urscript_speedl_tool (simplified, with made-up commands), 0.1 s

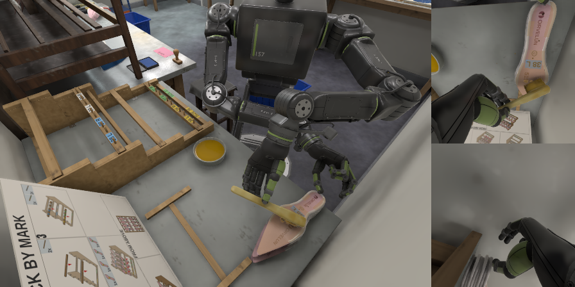R 319 534 295, -24 27 -93, 96 -10 -27, 41, tips 15 19 124, 23 74 125, 6 75 125, -10 40 66, -21 39 60. L 109 453 231, -29 32 -90, 15 -92 -38, 4, tips 13 -38 123, 21 -55 127, 4 -59 126, -12 -59 121, -28 -65 110. Base. Camera 1387, -1 75 67, 100 1 0

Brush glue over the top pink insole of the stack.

right: speedl(in_tool([0.000, 0.000, 0.000, 0.00, 0.00, 0.00]), a=5)
right: rq_move(143)
right: set_thumb([-0.010, 0.005, 0.002])
right: set_index([0.000, 0.000, 0.000])
right: set_middle([0.000, 0.000, 0.000])
right: set_ring([0.000, 0.000, 0.000])
right: set_little([0.000, 0.000, 0.000])
left: speedl(in_tool([0.046, 0.009, -0.019, -0.32, 0.48, -0.31]), a=5)
left: rq_move(255)
left: set_thumb([0.000, 0.000, 0.000])
left: set_index([0.000, 0.000, 0.000])
left: set_middle([0.000, 0.000, 0.000])
left: set_ring([0.000, 0.000, 0.000])
left: set_little([0.000, 0.000, 0.000])
set_base([0.000, 0.000, 0.00])
